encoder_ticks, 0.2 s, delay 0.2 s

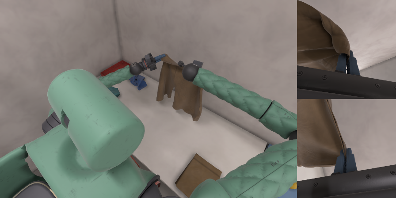R joints 92 28 -88 116 33 -79 -8, 807 70 536, 85 17 -50, 49 10 87, 3. L joints 22 55 -20 116 149 0 0, 809 325 525, 79 -53 31, -28 14 95, 4. Torso joints 861. Base. Camera 19 -218 1124, 52 45 -73, 65 -76 0
3097,2371,1043,3371,2428,1147,1955,3,2297,2674,1820,3372,3748,2053,2051,4,861,0,0,2048

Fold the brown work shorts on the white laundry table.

3097,2371,1042,3372,2427,1147,1955,0,2296,2675,1818,3372,3747,2047,2050,2,862,0,0,2048
